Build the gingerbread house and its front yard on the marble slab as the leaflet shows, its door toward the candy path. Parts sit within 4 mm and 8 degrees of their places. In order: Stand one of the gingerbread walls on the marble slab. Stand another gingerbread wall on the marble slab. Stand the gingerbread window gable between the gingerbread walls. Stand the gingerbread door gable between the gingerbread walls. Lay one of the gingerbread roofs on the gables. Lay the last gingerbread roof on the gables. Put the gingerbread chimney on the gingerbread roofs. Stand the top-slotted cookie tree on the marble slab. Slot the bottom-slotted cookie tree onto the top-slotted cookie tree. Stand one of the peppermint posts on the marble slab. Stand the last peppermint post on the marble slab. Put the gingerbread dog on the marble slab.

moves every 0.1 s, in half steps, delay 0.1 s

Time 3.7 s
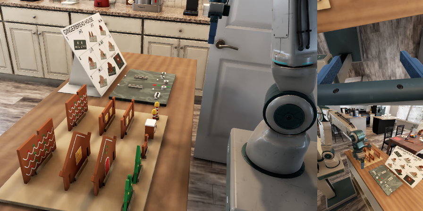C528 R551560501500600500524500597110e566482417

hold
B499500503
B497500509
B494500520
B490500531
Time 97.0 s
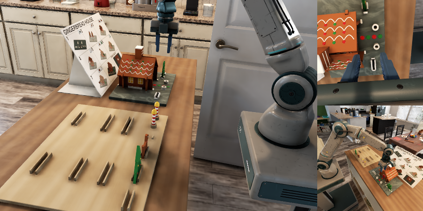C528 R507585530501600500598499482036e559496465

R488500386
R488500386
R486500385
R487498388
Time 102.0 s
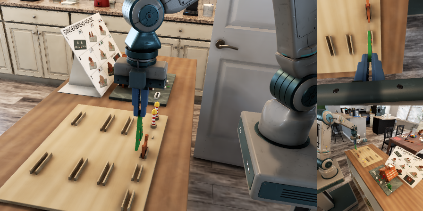C528 R491576396501600500599499487005e570485423

R510452593500476500500
R512478607501474498500
R513492612501474498500
R512498614500474500500
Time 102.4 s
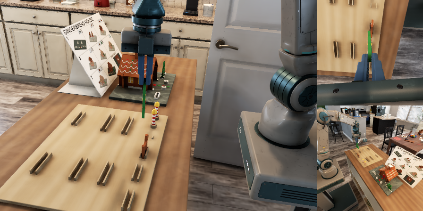C528 R493568415501600500600499505005e577482429

R510500613502472501500
R512500614502472501500
R513500612501470498500
R513500612501470498500
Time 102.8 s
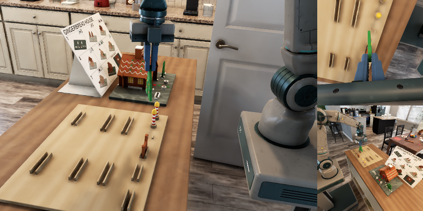C528 R496567435500600500598500522005e580481433

R510502613500470500500
R512500614500470500500
R512500614502470501500
R513500612502468501500
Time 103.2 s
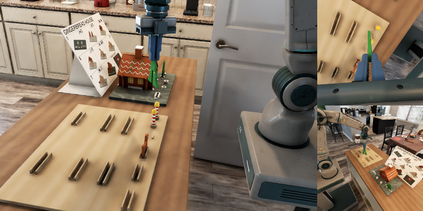C528 R499567461501600500590500544005e579482438

R513500612500468500500
R512500614501468498500
R512500614501470498500
R510500613502470501500
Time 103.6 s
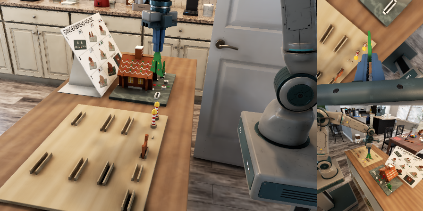C528 R501568481501600499579500561005e576483442

R513500612502470501500
R512500614500470500500
R513500612500470500500
R510500613502470501500
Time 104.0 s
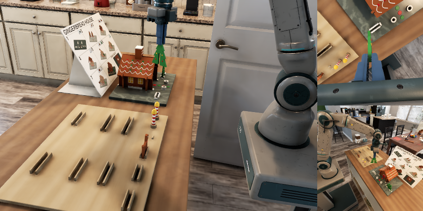C528 R504567507501600499563500578005e568487453

R513500612502470501500
R512500614502472501500
R512502614500472500500
R510500613500474500500
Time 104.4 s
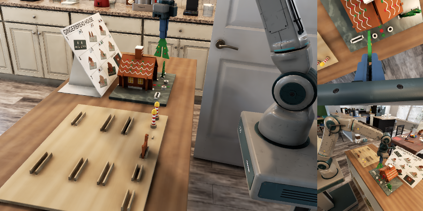C528 R507568530500600500545500589005e563494466

R512502611501474498500
R512508611503474500500
R513518610502476501500
R512542594502480501500
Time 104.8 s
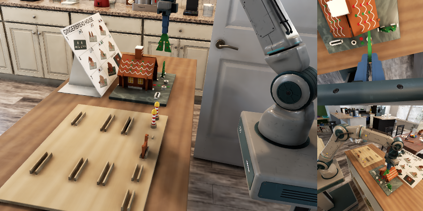C528 R510569553501600500528500596005e559505482

R509564572500484500500
R503568540500490500500
R501556518
R500532503
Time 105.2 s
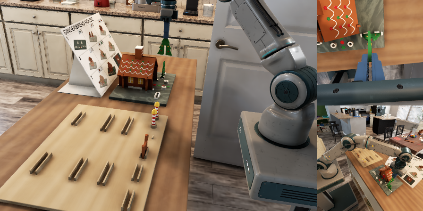C528 R512579565501600499518501598005e557513491

R500512500
hold
hold
R501504498
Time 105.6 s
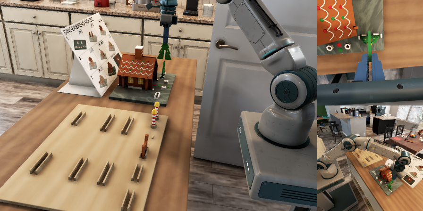C528 R512583566501600499518500598005e557514491

R501510498
R501522498
R501530498
R500538500
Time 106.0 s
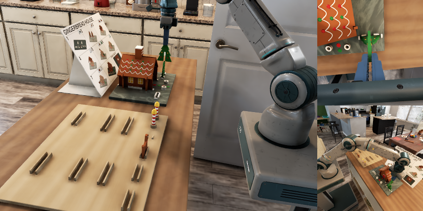C528 R512586566501600499518500598005e557514491

R500542500
R500538500
R500532500
R500528500
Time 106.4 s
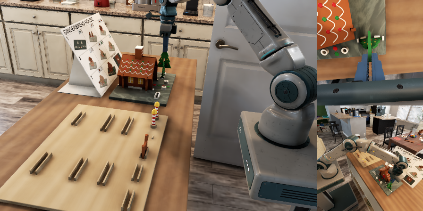C528 R512594566501600499518501598005e556516492

R500530500
R500534500
R500536500
R500534500
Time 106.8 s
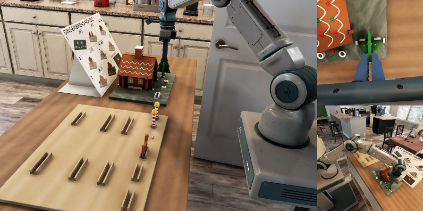C528 R512601566501600499518500598005e555517493

R501526498
hold
R500502500
hold
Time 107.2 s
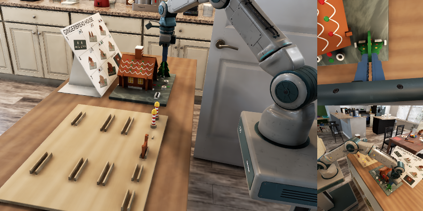C528 R512605566501600499518500598005e554519494

hold
R500500500500500500516
hold
hold
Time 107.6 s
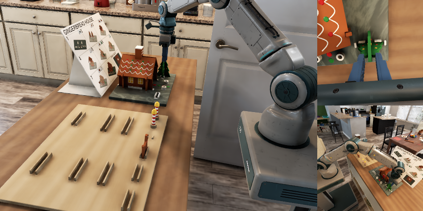C528 R512605566501600499518501598021e554519494

hold
R500496500
R498482499
R499466494
R498458476500496500500
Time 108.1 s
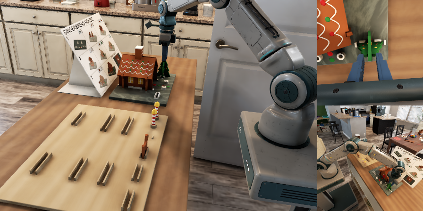C528 R512602566501600499518501598021e555518493

R497460450500490500527
R493476420500484500500
R492490397500478500500
R492502387500476500500
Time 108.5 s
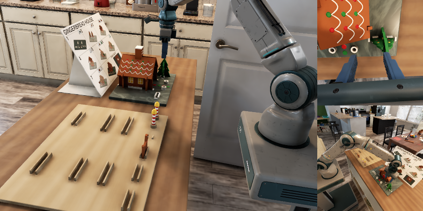C528 R511597551500600500508500600048e557507483

R492504387500476500500
R491506386500474500500
R491506386500472500500
R492506384500472500500
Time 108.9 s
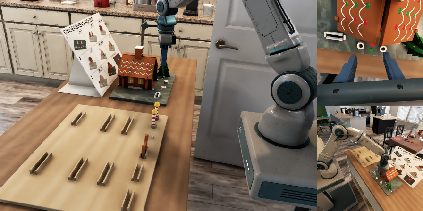C528 R508598528500600500490500599048e561497471

R492506387498472499500
R492506387498472499500
R491504386498472499500
R491504386500472500500
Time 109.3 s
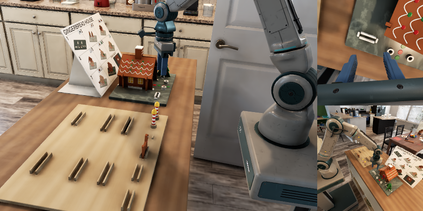C528 R507599505500600500470500596048e565491460

R491506386500474500500
R492508387500474500500
R492506387498474499500
R493508390498476499500
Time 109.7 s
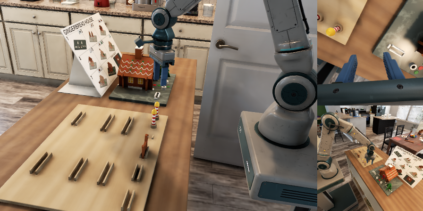C528 R505600482500600500453500588048e567487451

R492514397500480500500
R493522420500484500500
R496526449500490500500
R500518477
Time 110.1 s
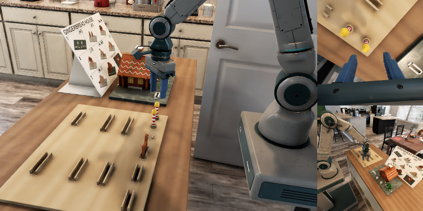C528 R503604465501600501443500582048e566487447

R500506493
R500500500499500502500
hold
hold
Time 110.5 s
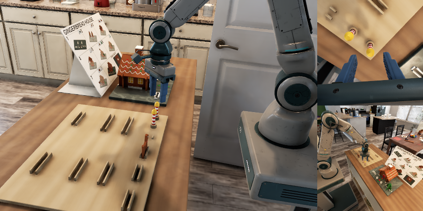C528 R503605464500600500443500582048e566487447

R500520500
R500540500498500499486
R500550500
R500542500
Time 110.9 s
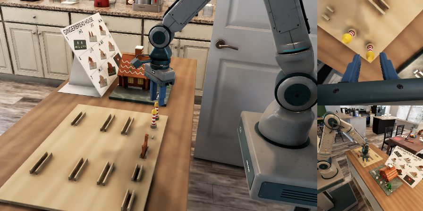C528 R503612464501600499443501582034e562489448

R501526498
R500510500
hold
R502498501500500500466
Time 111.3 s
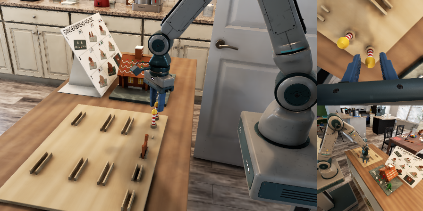C528 R503615464501600499443501582034e560490449

hold
R500500500
hold
R500498500
R500482500
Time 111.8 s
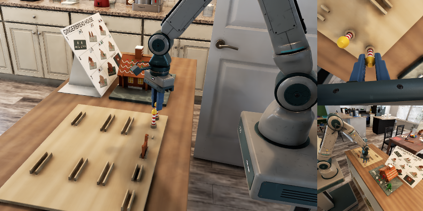C528 R503615464501600499443501582016e560490449

R499466504
R502458527
R508462556
R512474587
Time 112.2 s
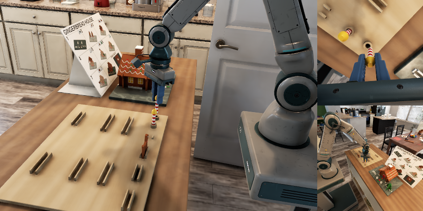C528 R504608469501600499443501582016e564488449

R514486605
R516494612
R515496614
R515496614
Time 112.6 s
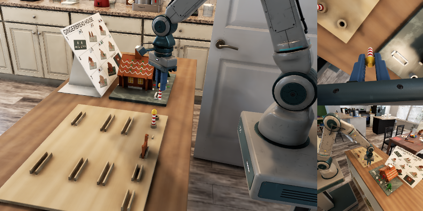C528 R507605491501600499443501582016e565490458

R514496615
R515496614502502501500
R516496615
R516494615
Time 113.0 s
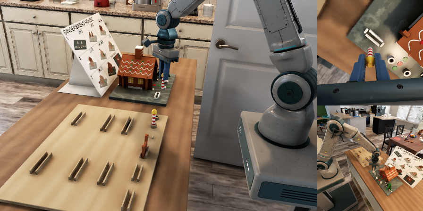C528 R510605514500600499443501582016e564494468

R515496614
R514500611
R514506605
R510516580
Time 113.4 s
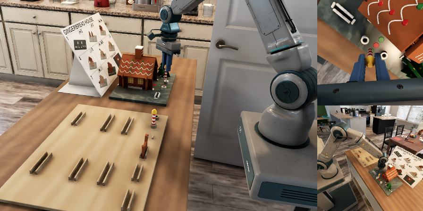C528 R513604534500600499443501582016e564499477

R507522550
R503518522
hold
hold
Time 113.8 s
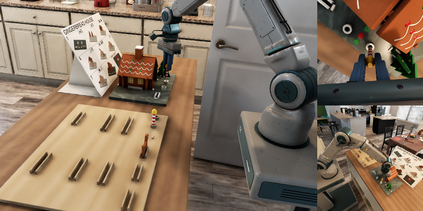C528 R515608544500600499443501582016e562504484

hold
R501504498
R501508498501500498500
R500512500
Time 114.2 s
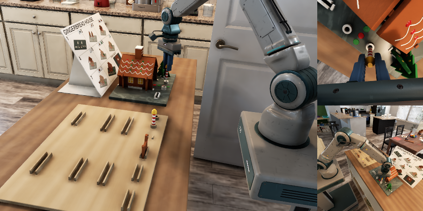C528 R515609543500600500443501582016e562505484

R498514499
R500514500
R500516500
R500516500
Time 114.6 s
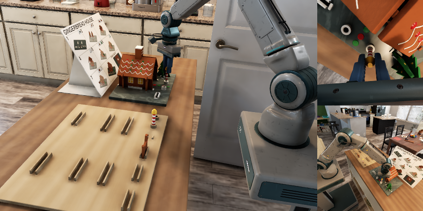C528 R515611543501600500443500582016e561506485

R500518500
hold
R500504500
hold
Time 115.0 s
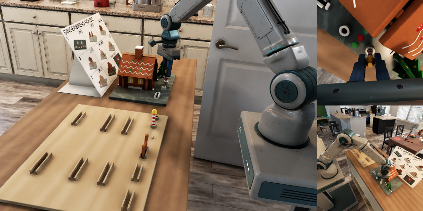C528 R515614543501600500443500582016e561507486

hold
R500500500500500500516
hold
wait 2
R500490500
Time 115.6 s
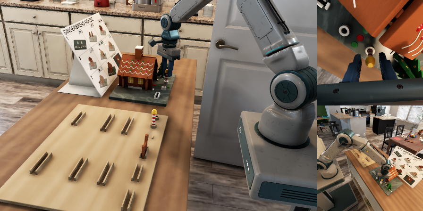C528 R515614544501600500443500582032e561507486

R500474500
R499456492
R497444478501496498500
R493450450502490497516
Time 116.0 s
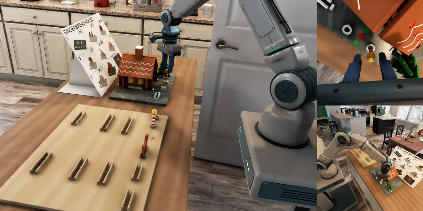C528 R514606542501600500443500582032e563503482

R490468417503482492500
R488486396506478492500
R486494389506476492500
R487498390508474493500
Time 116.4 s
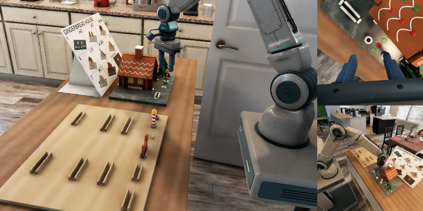C528 R512602523505600505432500573048e564495470

R487500390509472492500
R486500389509472492500
R486498389509472492500
R486498389510472493500
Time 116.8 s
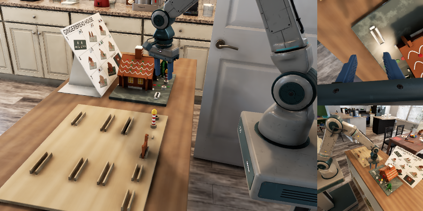C528 R509602503509599511420500560048e564491461

R486498389510472493500
R484498391510472493500
R483498392509472494500
R484498391511472496500
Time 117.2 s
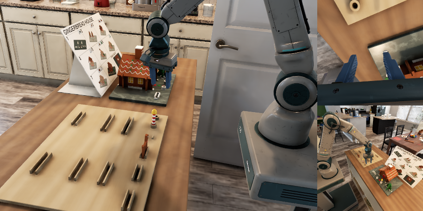C528 R505601478510597522409500541048e565488447

R484498388511474496500
R484500391510476497500
R482502394510478497500
R488510413507480498500
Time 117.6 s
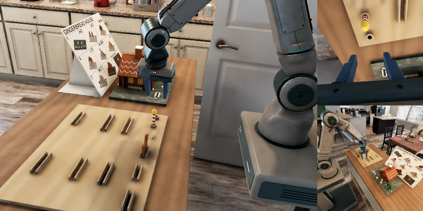C528 R502601456508595531403500524048e564487439

R490520443504486498500
R496522475503492500500
R499514492
hold
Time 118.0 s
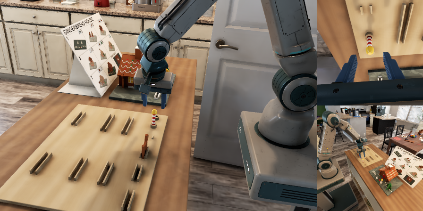C528 R500605448506594534401500517048e560488436

hold
hold
hold
R500518507
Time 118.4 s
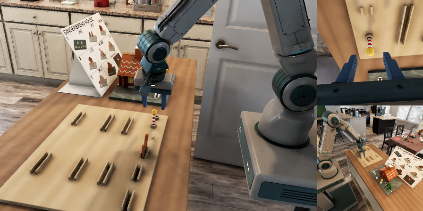C528 R500605448506594534402500517048e560488436

R502538514500500500486
R502548517
R504540515
R503524510
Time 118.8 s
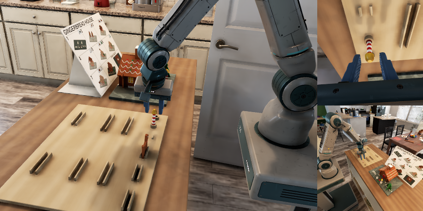C528 R501613451506594534402500517034e555491437

hold
hold
R500500500500500500466
R500500500
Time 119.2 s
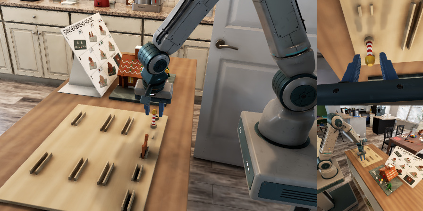C528 R501614452506594534402500517032e555491437

hold
hold
R500496500
R500484500
R500468503
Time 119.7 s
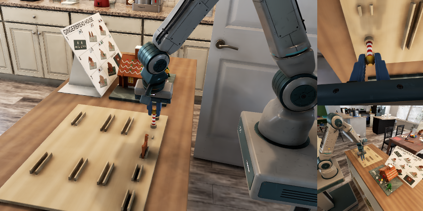C528 R501613452506594534402500517016e555491437

R505460524
R507460550
R510472583
R513484600
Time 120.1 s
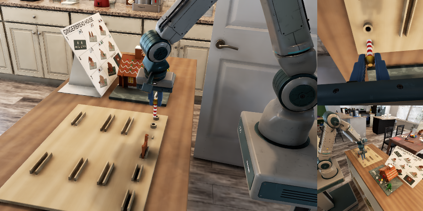C528 R502605461506594534402500517016e561488440

R516492609
R514494611
R514496611
R513496612
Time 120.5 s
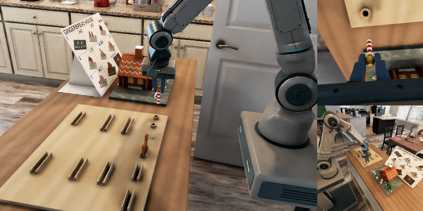C528 R505604483506594533402501517016e564488447

R513496612
R514494611500502500500
R516496609
R516496609
